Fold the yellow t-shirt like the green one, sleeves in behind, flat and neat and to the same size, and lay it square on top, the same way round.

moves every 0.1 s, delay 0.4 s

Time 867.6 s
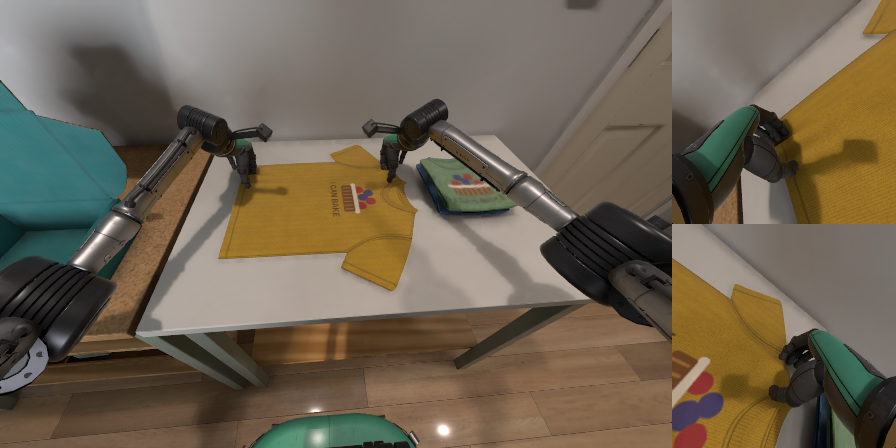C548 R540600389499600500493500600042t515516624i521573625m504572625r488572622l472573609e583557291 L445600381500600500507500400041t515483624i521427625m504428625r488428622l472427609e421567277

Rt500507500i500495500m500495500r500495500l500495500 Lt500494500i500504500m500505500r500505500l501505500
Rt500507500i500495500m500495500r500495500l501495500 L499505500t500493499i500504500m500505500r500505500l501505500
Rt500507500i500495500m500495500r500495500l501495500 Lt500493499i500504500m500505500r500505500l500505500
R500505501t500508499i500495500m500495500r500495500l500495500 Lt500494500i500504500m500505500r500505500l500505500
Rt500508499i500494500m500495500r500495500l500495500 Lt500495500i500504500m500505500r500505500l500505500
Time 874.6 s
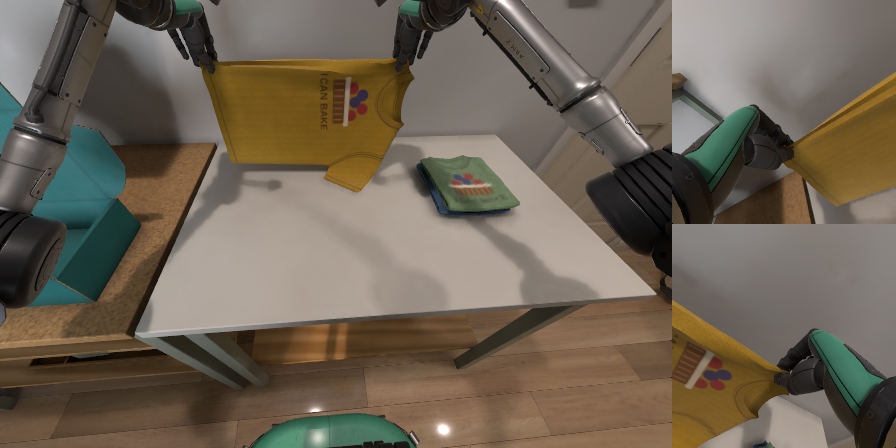C548 R536534399496591542494458590000t514535625i519549625m505550627r488547622l472549609e584536294 L439534391497591542506542410000t515463625i522451625m502453625r488453622l472451609e417548283

R498481503503500500500e498487501 L498481504503500500500
R499482503503500500500e499487500 L498482503503500501500
R500484503503500500500 L499484503503500501500
R499485503503500501500 L499484502503500500500
R499487502 L499488502502500500500
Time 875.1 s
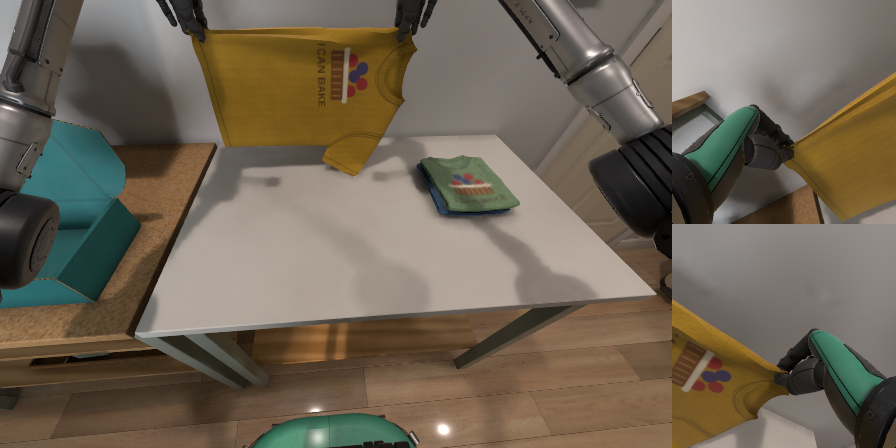C548 R535523401496588548494452587000t514535625i519549625m505550627r488547622l472549609e582533295 L438523393497588548506548413000t515463625i522451625m502453625r488453622l472451609e418544284

R499490502502500500500 L499490502502500500500
R500494501 L499494501
hold
hold
L500499499
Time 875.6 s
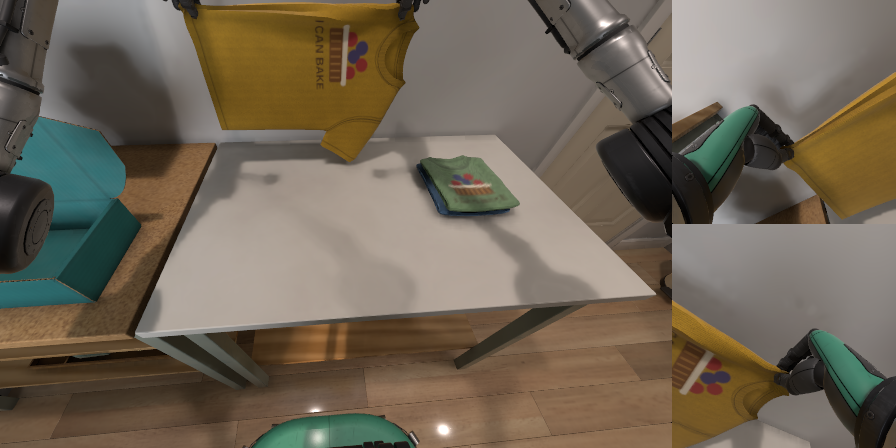C548 R534515403496585552494448585000t514535625i519549625m505550627r488547622l472549609e580527296 L437515395497585552506552415000t515463625i522451625m502453625r488453622l472451609e420539286

hold
hold
hold
hold
hold
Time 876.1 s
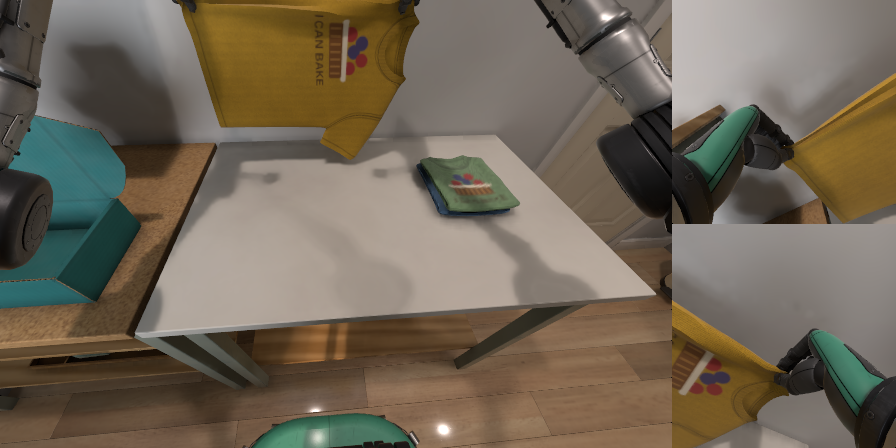C548 R534514404496585553494447584000t514535625i519549625m505550627r488547622l472549609e580527296 L437514395497585553506553415000t515463625i522451625m502453625r488453622l472451609e420538286

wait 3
R500499502502500500500 L500500502502500500500
R499499504503500500500 L500500505504500500500
R499500505504500500500 L500500506505500500500
R499500505505500500500 L499500506504500501500
R500501504505500500500 L499500505505500501500
R500501504505500500500 L500500505505500500500
R500501504504500501500 L500501505505500500500
R499501504504500501500 L500501504504500500500
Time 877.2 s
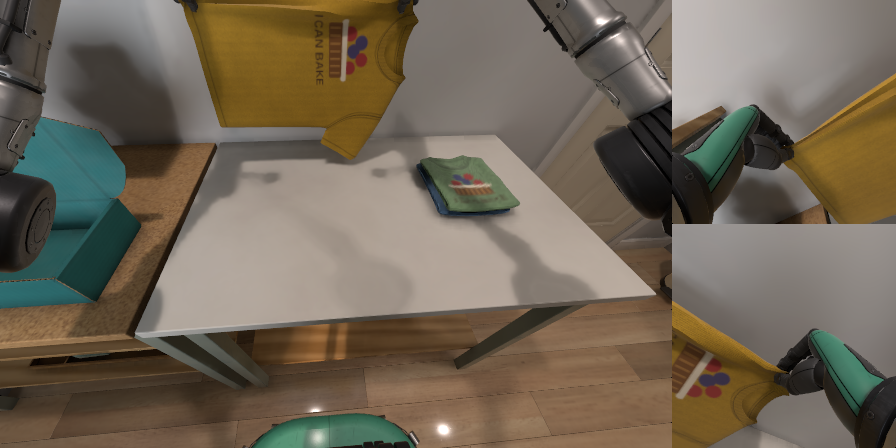C548 R534514406496582557494443582000t514535625i519549625m505550627r488547622l472549609e580528296 L437514398496582557506557418000t515463625i522451625m502453625r488453622l472451609e420540286

R499501503504500500500 L499502503504499500500
R499502502504500500500 L499501503504499500500
R500502501503500500500 L500502502503500500500
R500503501502500500500 L500503501502500500500
R500504500 L500504500
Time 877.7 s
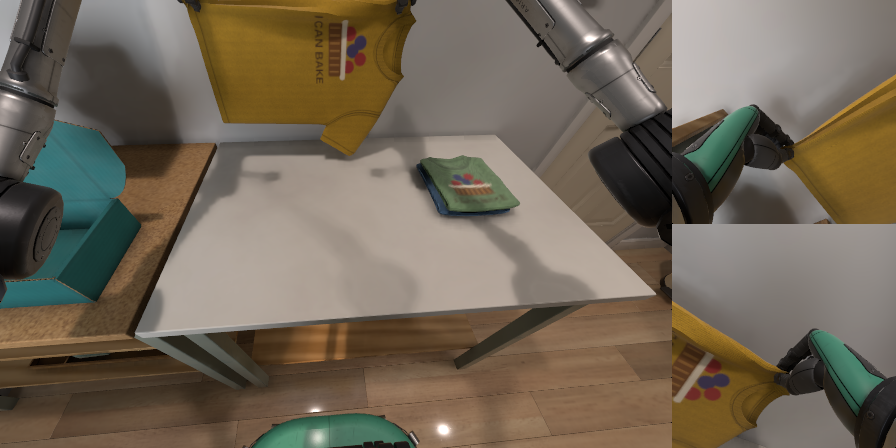C548 R533514408495577563495436577000t514536625i519549625m505550627r488547622l472549609e581530296 L436514401496577563505564423000t515463625i522451625m502453625r488453622l472451609e420543285

R500506498 L500506498
R501511495 L500511495
R501516493499500500500 L500516493499500500500
R501516491498500500500 L500516492498500500500e491510493
R501515490498500500500 L500515491498500500500
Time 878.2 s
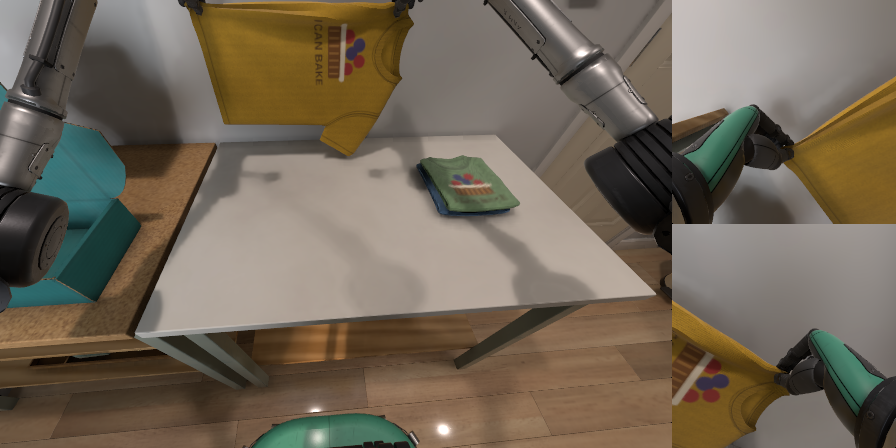C548 R533516409495575566495433574000t514536625i519549625m505550627r488547622l472549609e582533295 L436516402495575566506567426000t515463625i522451625m502453625r488453622l472451609e419545284

R501514489498500500500 L501514489498500500500
R501513488497500500500 L501513488497500500500
R501513487497500499500 L500513487497501500500
R501513486497500499500 L500512486497500500500
R501513485496500500500 L500513485497500500500
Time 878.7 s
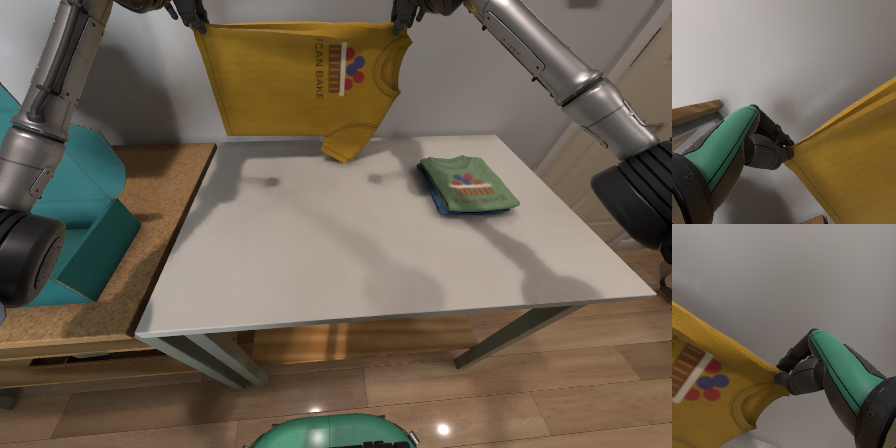C548 R534524405495576565495435576000t514536625i519549625m505550627r488547622l472549609e587537293 L437524398495576565506565424000t515463625i522451625m502453625r488453622l472451609e416551281

R501512484496500500500 L501513484496500500500
R501512484496500500500 L501513483496500500500
R501513483496500500500 L502512483496500499500
R502513483496500500500 L501512483496500499500
R501513483496499499500 L501513483496500500500
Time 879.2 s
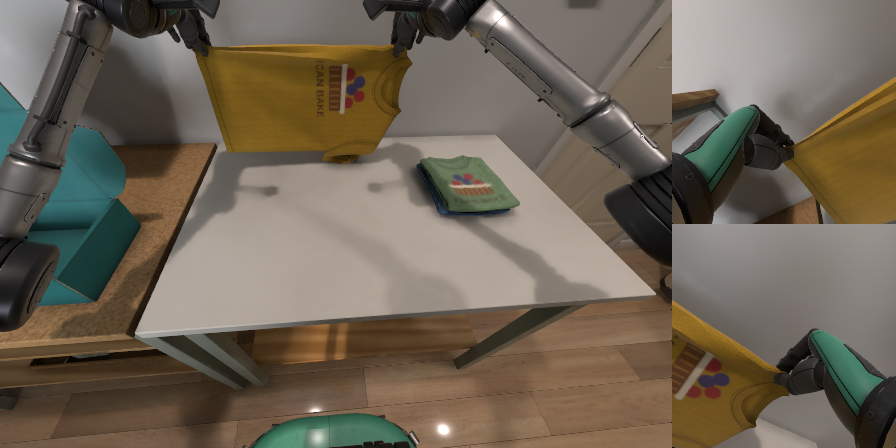C548 R534531397496580560495439579000t514536625i519549625m505550627r488547622l472549609e592540290 L437532390495579561506561421000t515463625i522451625m502453625r488453622l472451609e412557277

R501513483497499499500 L501514483497500500500
R501513483497500500500 L500513484497500500500
R501513484496500500500 L501513484496500500500
R502513484497500500500 L501514484496500500500
R501514484497500500500e507508493 L501514484497501500500
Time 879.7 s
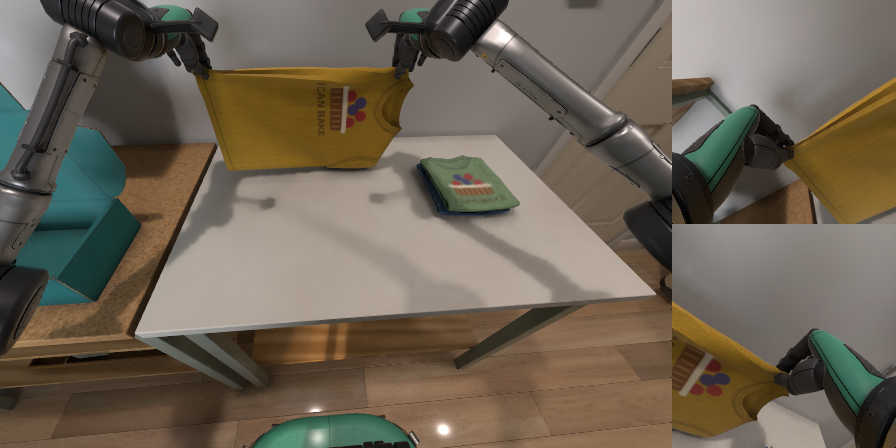C548 R535539388496583555494445583000t514536625i519549625m505550627r488547622l472549609e598543287 L438539381496583555506556417000t515463625i522451625m502453625r488453622l472451609e408562272

R501514484497500500500 L501514484497501500500
R501513485497500499500 L500514485497500500500
R501513485497500499500 L501514485497500500500
R501514485497500500500 L501513485497500500500e492503489
R501514485497500500500 L501513485497500500500
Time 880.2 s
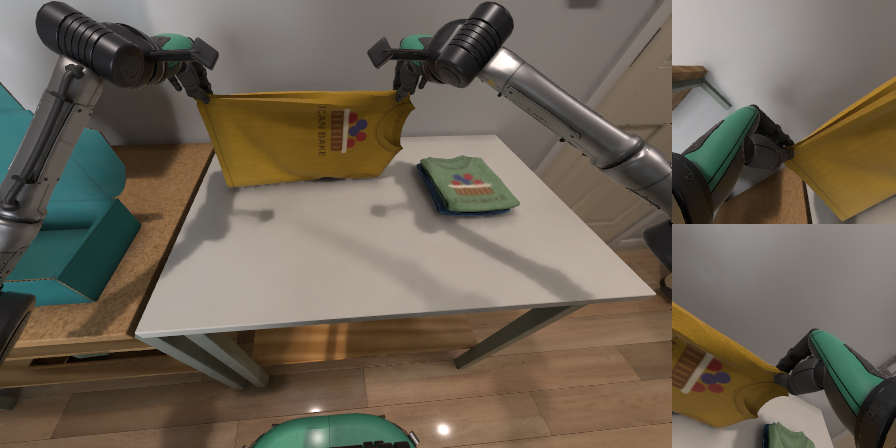C548 R535547379496586551494449586000t514536625i519549625m505550627r488547622l472549609e602546283 L438547372496586551506551414000t515463625i522451625m502453625r488453622l472451609e404566266

R502513485497500500500 L501513485497500499500
R501513485497500500500 L501513486497500499500
R501512486497500500500 L501513486497500500500
R501513487 L500513486
R501513487497500499500 L500512486498500500500
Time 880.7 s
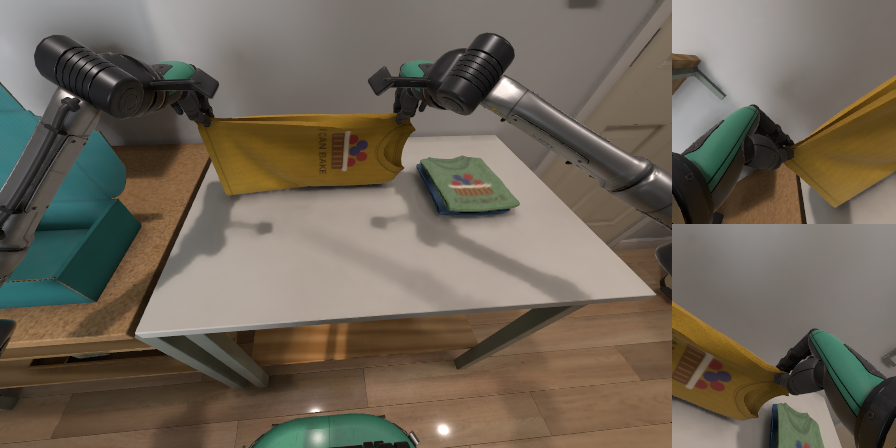C548 R536554371497589546494453588000t514536625i519549625m505550627r488547622l472549609e606548279 L439554364497589546506547412000t515463625i522451625m502453625r488453622l472451609e400569260

R501512486 L501512487497500500500
R501511487498500500500 L501511487497500500500
R501511488498500500500 L501511487498500500500
R501510488498500500500 L500511488498500500500
R501511488498500500500 L500511489498500500500
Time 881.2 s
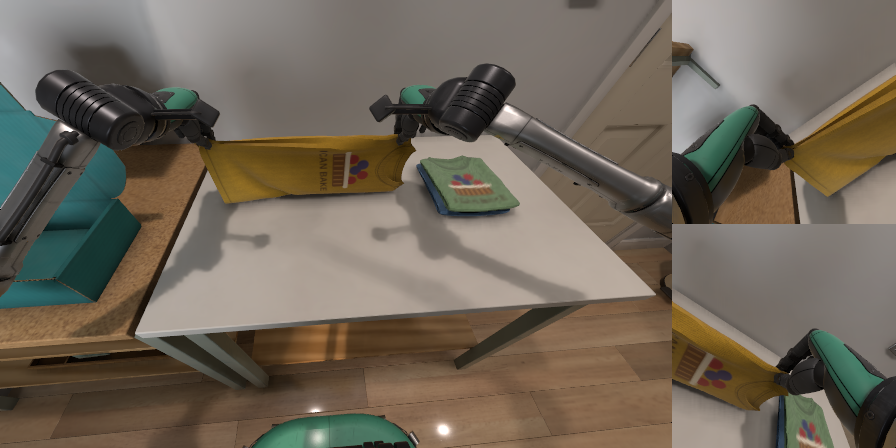C548 R536561364497591542494458590000t514536625i519549625m505550627r488547622l472549609e609550275 L440562357497590543506543410000t515463625i522451625m502453625r488453622l472451609e398571254

R501510489498500500500 L501510489498500500500
R501509489498500500500 L501510489498500500500
R501509489498499500500 L500509490498500500500
R501509490498500500500 L500508490
R501508491498500500500 L501508491498500500500
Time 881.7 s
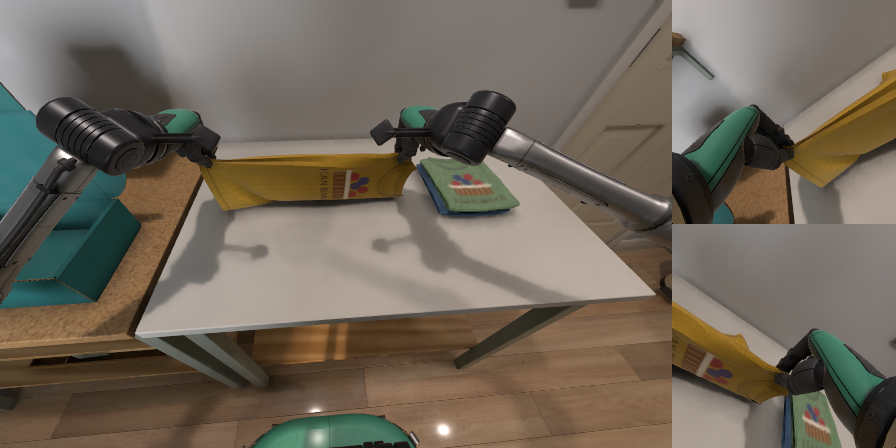C548 R537568357497592539494460592000t514536625i519549625m505550627r488547622l472549609e612551272 L440568350497592539507539408000t515463625i522451625m502453625r488453622l472451609e396573249

R500508491 L501508491
R500508492499500500500 L500508492
R501507492499500499500 L500507492499500500500
R501506493499500499500 L500506493
R501505494499500500500 L500505493499500500500
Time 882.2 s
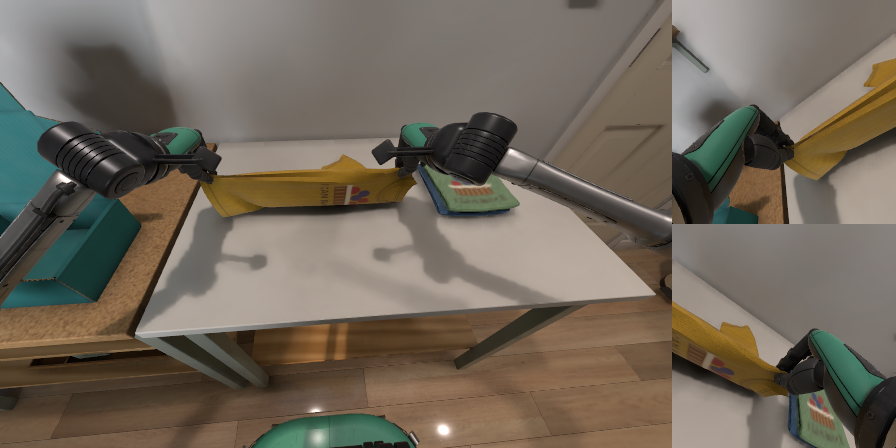C548 R537572352497593537494463593000t514536625i519549625m505550627r488547622l472549609e614551270 L440572346497593537507537407000t515463625i522451625m502453625r488453622l472451609e394574245

R501505494 L500505494499500500500
R500504495499500500500 L500504495499500500500
R500502497 L500502497
hold
hold
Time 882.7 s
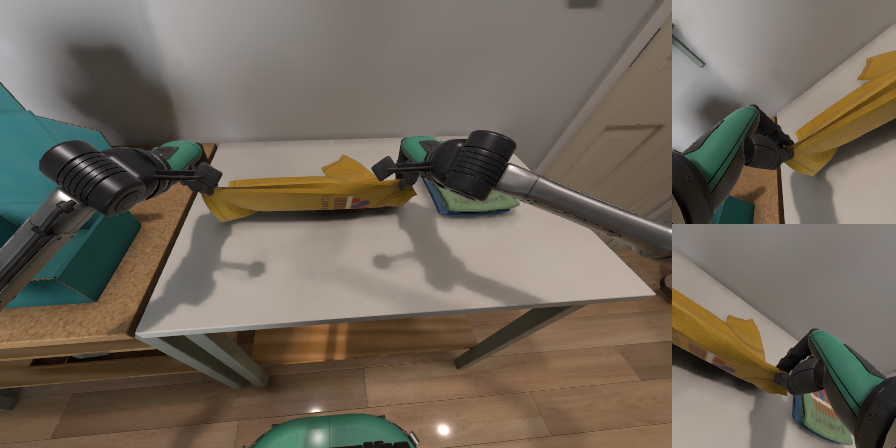C548 R538576348498594535494465593000t514536625i519550625m505550627r488547622l472549609e615552267 L441576341497594535507535407000t515463625i522451625m502453625r488453622l472451609e393574241

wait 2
R500502498499500500500 L500501498499500500500
R500504496 L500503496
R501505495499500500500 L500505495499500500500
R501505494499500500500 L500505494498500500500e496497496
R501506493498500500500 L500506493
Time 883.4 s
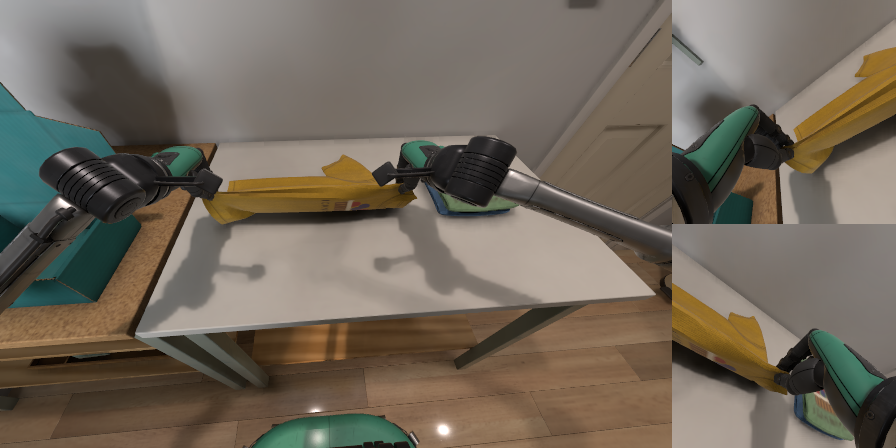C548 R537578347498594534494466594000t514536625i519550625m505550627r488547622l472549609e615552267 L441578340497594534507534406000t515463625i522451625m502453625r488453622l472451609e392574240

R501507492498500500500 L500506492498500499500
R501508491498500500500 L500507491498500499500
R501508491498500500500 L501508491498500500500
R501509491497500499500 L501509490497500500500
R501510490497500499500 L501510490497500500500
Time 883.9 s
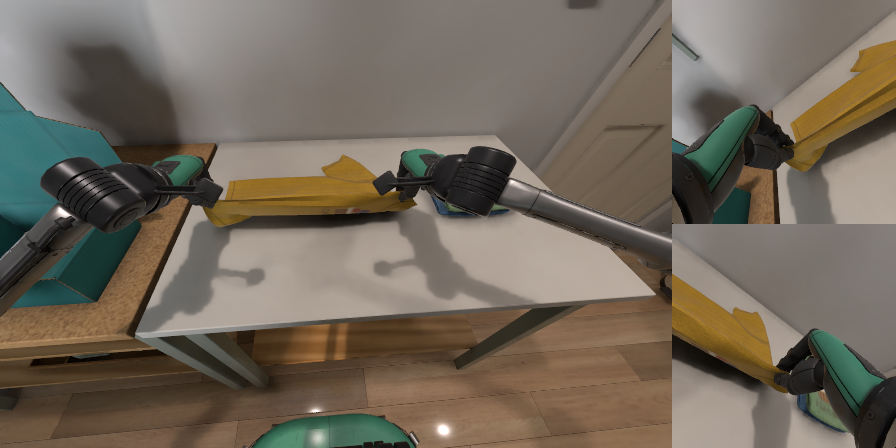C548 R538581343498595531494469595000t514536625i519550625m505550627r488547622l472549609e617552265 L441581336498595531507531405000t515463625i522451625m502453625r488453622l472451609e391573237

R501510489497500500500 L500510489497500500500
R501510489 L500510489
R501509489498500500500 L500509489498500500500
R501510488498500500500 L501509488498500500500
R501510488498499500500 L501510488497500500500
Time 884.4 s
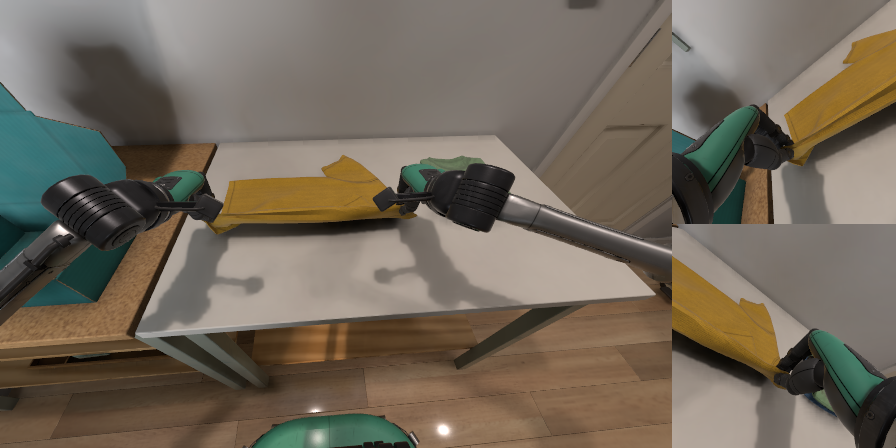C548 R538586339498596527494473596000t514536625i519550625m505550627r488547622l472549609e617553264 L441586332498596528507528404000t515463625i522451625m502453625r488453622l472451609e390573234

R501510489498499499500 L500510489
R501510489498500499500 L500509489498500500500
R500509489498500500500 L501509489
R501508490498500500500 L501509489498500500500
R501508490 L501508490
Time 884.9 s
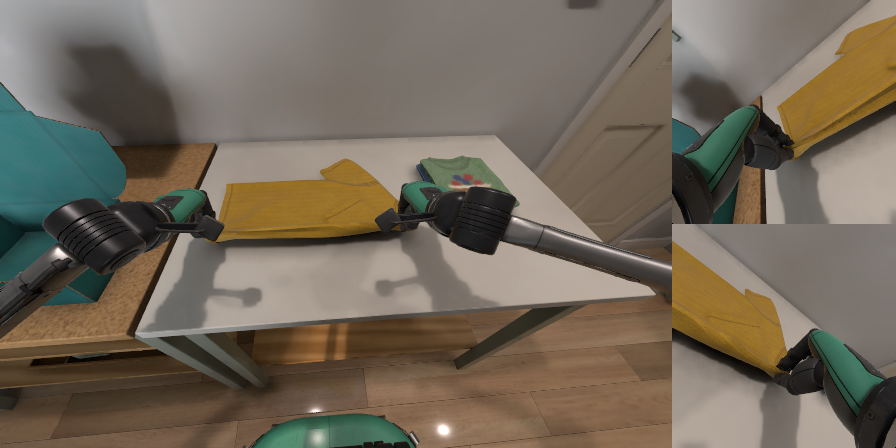C548 R539592332498597524493476597000t514536625i519550625m505550627r488547622l472549609e619553260 L442592325498597523507524403000t515463625i522451625m502453625r488453622l472451609e388572228

R501507490499500500500 L500507491498500500500
R501506491498500500500 L500506491
R501506492 L500506492499500500500
R501505493 L500505493499500500500
R500504494499500500500 L500504494
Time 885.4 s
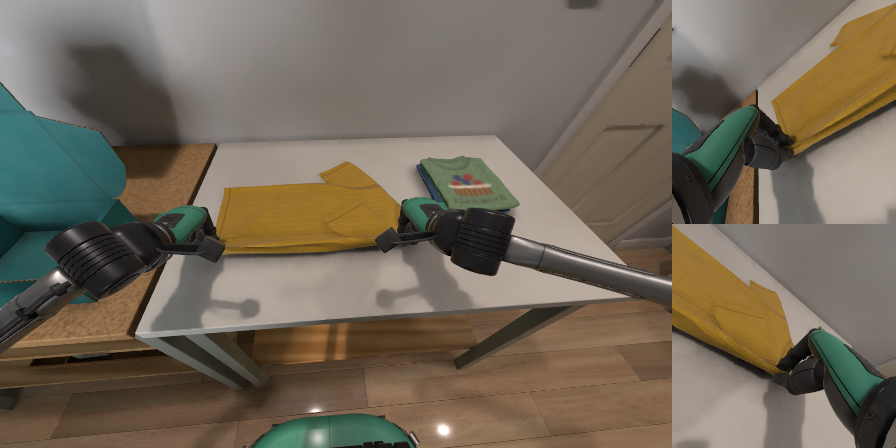C548 R539596327499598521493479597000t514536625i519550625m505550627r488547622l472549609e620553259 L442596320498598521507521403000t515463625i522451625m502453625r488453622l472451609e387571225

R500503495 L501503495499500500500
L500502497
hold
hold
hold
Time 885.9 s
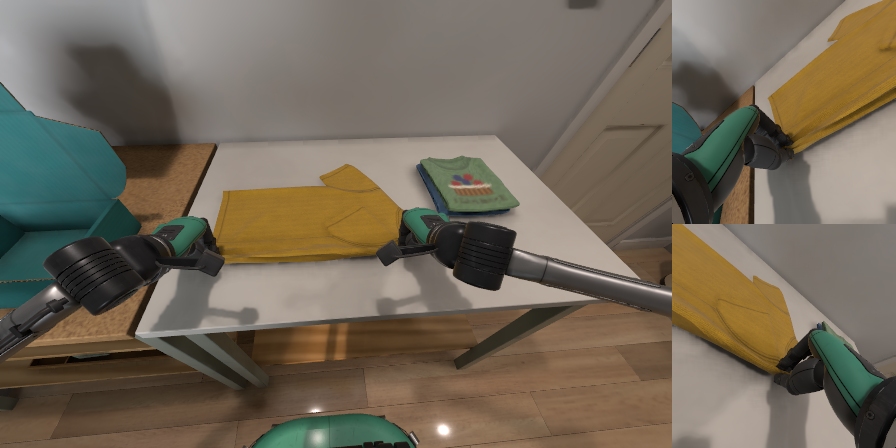C548 R539599323498598519493481598000t514536625i519550625m505550627r488547622l472549609e621553257 L442599316499598519507519402000t515463625i522451625m502453625r488453622l472451609e386570221

Rt503526489i500487494m499492495r500502500l500502500 Lt503473489i498510496m502505497r500498500l500498500
R500499499t502512495i501499499m499503498r499510501l499508501 L501500499t502488495i499497500m501496499r499491501l499492501
Rt501495499i502513501m499512500r499519500l499519501 Lt501506499i500486501m501480502r499485500l499481501
R500499500t501488500i502517500m501515500r500519500l500520500 L500499500t501513499i500482500m501482500r500483500l500480500
R499499500t500485501i501517500m501512499r501513500 L500499500t500516500i500482498m502487499r501489499
R499498500t500490500i500510499m500510499r501506499l501507499 Lm501493499r501491500l501493499
Rt500497500m500505500 Lt500503500i500496500
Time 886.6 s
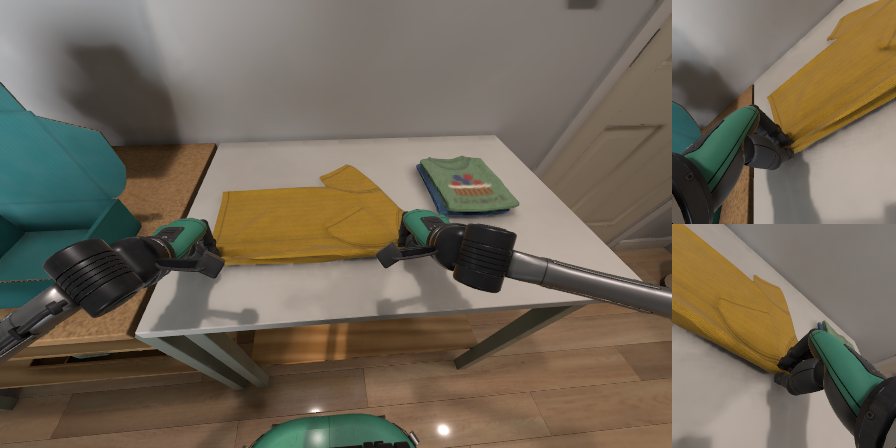C548 R539599322498598519493481598000t514537624i520553626m503553626r487553622l471554610e621553256 L443599315499598519507519402000t515462625i521448626m503449625r487448622l471446610e386570221

Ri500500499m500503500 Li500501500m500498500l501499500
Ri500499500
Li500501500
hold
R500498500t500497500i500503500m500503500r500503500l501503500 L500497500t500503500i500497500m500497500r500496500l500497500
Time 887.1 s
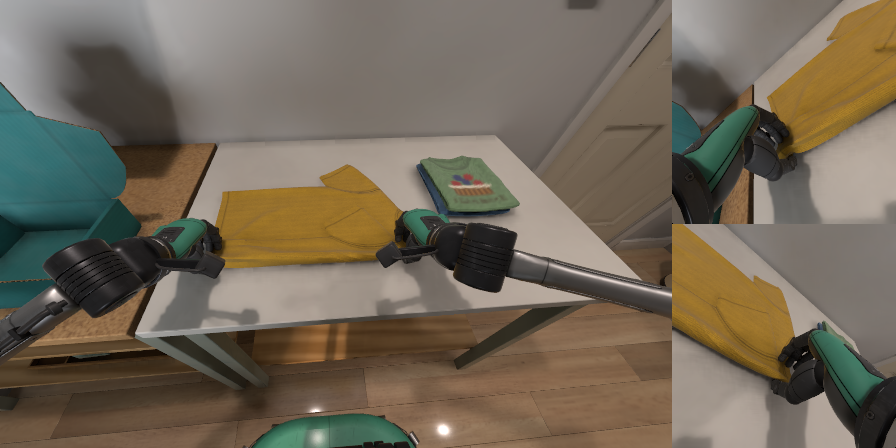C548 R539598322498598519493481598031t515524624i521570625m504569625r488569621l472572609e621553257 L443599315499598519507519402032t515477624i521429625m504431625r488431622l472428609e386570221

R500492500499500500500 L500491500
R500486500 L499485500499501500500i500498500
R499483500499500500500 L499482501e496493508
R499481502498500499500 L499480502499500500500
R497479507498500500500 L499479504498500500500
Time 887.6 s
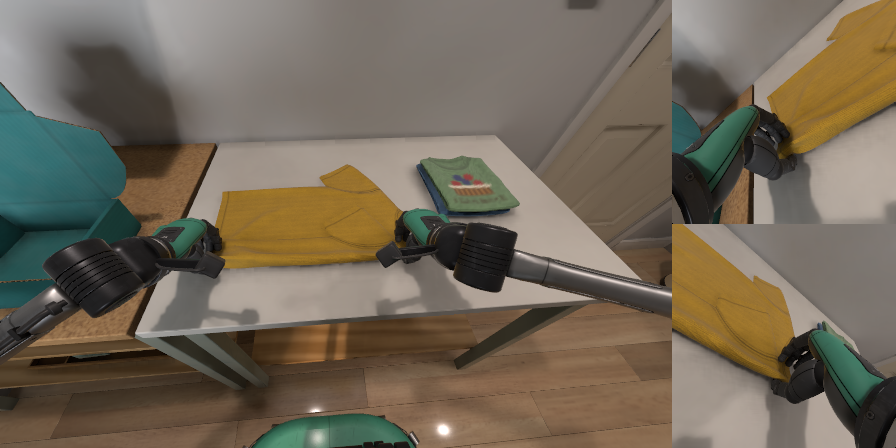C548 R539598322498598519493481598033t515523624i521571625m504571625r488571621l472574609e621553257 L443598315499598519507519402033t515477624i521429625m504429625r488429622l473427610e386570222

R496478513497500500500 L498478509497500500500
R494478520497500500500 L497478515497500500500
R492479526497500499500 L497479519497500499500
R491482530497500499500 L496482522496500500500
R491485532496500500500 L496486523496500500500
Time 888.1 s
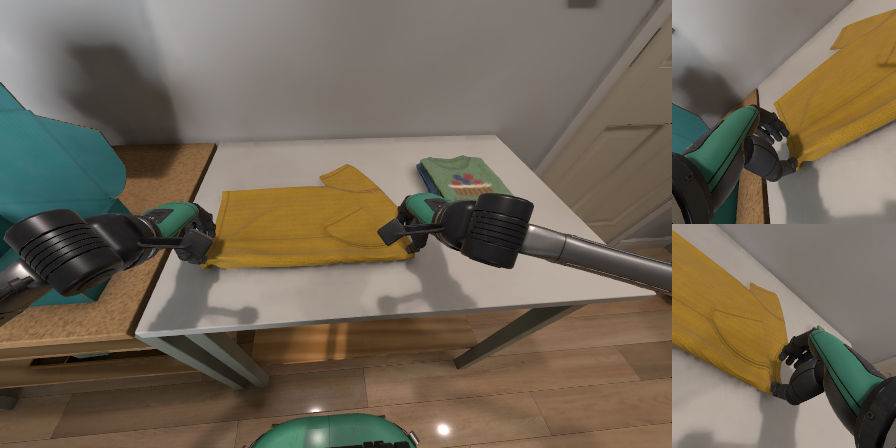C548 R538588324499599516493484598036t515521624i521572625m504572625r488573621l473575609e620551261 L442587317499599516506516402036t515479624i521428625m504428625r488427622l473425609e385568228

R491489532497500500500 L497489523497500500500
R491493532497500500500 L498493522497500500500
R492495532498500500500 L498494522498500500500
R492495532498500500500 L497495523498500500500
R492495531498500500500 L497496523498500500500
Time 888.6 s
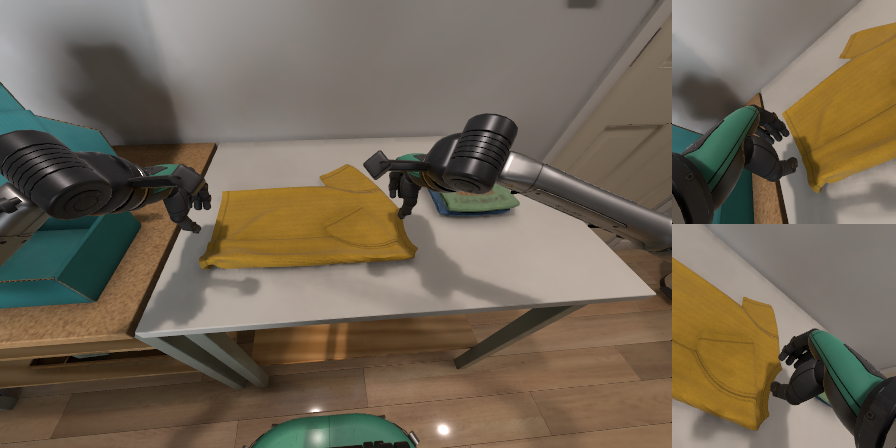C548 R534578339499600509493491599036t515521624i521572625m504572625r488573621l473575609e610552274 L440578327500600509506509401036t515479624i521428625m504428625r488427622l473425609e390569243

R493496530498500500500 L497496522498500500500
R493497529499501500500 L498497521498500500500
R494498527499501500500 L498497520498500500500
R494499525499500500500 L498498518
R495499522499500500500 L498499516499500499500
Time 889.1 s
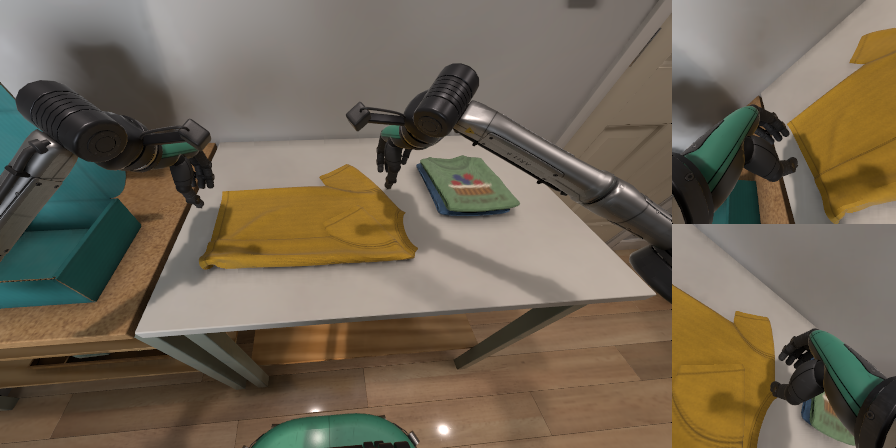C548 R529576356500600503493497600036t515521624i521572625m504572625r488573621l473575609e599551284 L439575339500600504506504400036t515479624i521428625m504428625r488427622l473425609e396569254

R496500518 L498499513
R497499514500500500500 L499499510500500500500
hold
hold
hold
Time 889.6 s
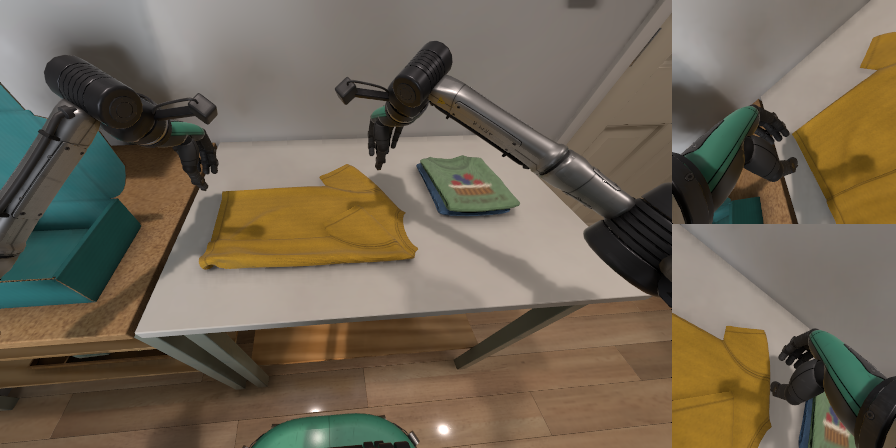C548 R526575369500600499493501600036t515521624i521572625m504572625r488573621l473575609e589549290 L438575349501600500506500400036t515479624i521428625m504428625r488427622l473425609e400567261

hold
R495502504500497500500t500502500i500499500m500499500r500499500l500499500 L500502502t500498500i500501500m500501500r500502500l500501500
R490504508500494500500t500504500r500498500l500498500 L500505505t500497500l500502500
R486507511501491500500t501509499i500497500m500498500 L499508508t500491499i500504500m500502500
R484509512501489500500t500502500i499500500m500499500 L499510509500499500500t500498500i500501500m499500500
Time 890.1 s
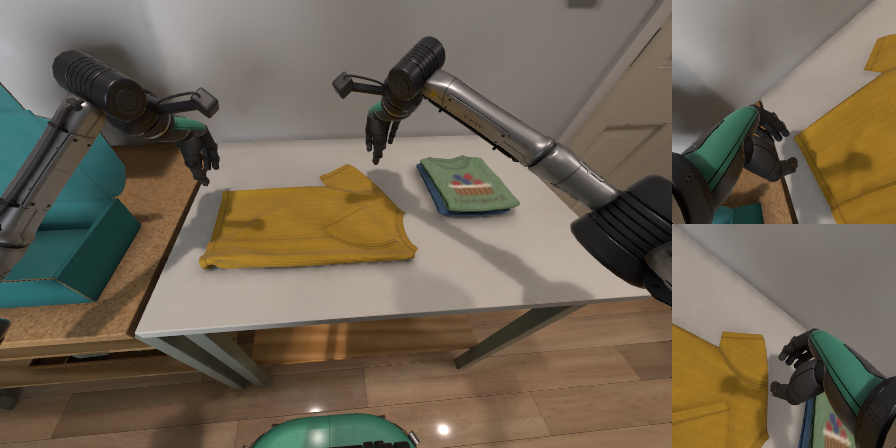C548 R526575372500600499493501600036t515521624i521572625m504572625r488573621l473575609e588548291 L437574351500600500506500400036t515479624i521428625m504428625r488427622l473425609e401567262

R482512513501488500500t500498500i500499500 L500512509t500494499i500504500m500502500
R482513514501488500500 L499514509t500504500i500499500m500500501
R483516515501488500500 L499517509
R484518514500488500500 L499519509t500505501
R486519513500488500500 L500520509m500500499
